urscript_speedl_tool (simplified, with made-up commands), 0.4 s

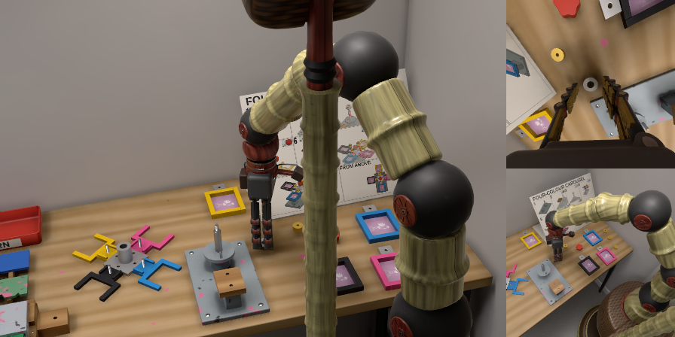R -24 1022 1316, 0 100 0, -15 0 -99, 51. Camera 1059, -3 54 84, 100 5 0

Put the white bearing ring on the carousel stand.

speedl(in_tool([0.002, -0.001, 0.035, 0.00, 0.00, 0.02]), a=5)
rq_move(156)
